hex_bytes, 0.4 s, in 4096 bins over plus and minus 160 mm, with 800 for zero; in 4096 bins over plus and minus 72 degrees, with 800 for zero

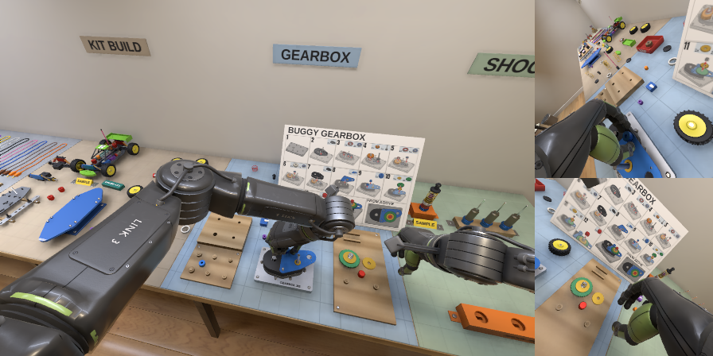R 316 512 290, 0 100 -1, 21 1 98, 30, tips 15 25 124, 24 69 126, 6 69 125, -10 40 66, -21 39 59. L 49 561 358, 2 100 -1, 94 -2 -35, 24, tips 15 -27 124, 24 -66 126, 7 -66 125, -10 -41 65, -22 -39 59. Base. Camera 625, 0 65 76, 100 0 0

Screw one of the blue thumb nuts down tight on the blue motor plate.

800800800800800800AFC80080080080080080080080080080080080080080080080F8007F48028112BEC0D80080080080080080080080080080080C80A800800800800800800
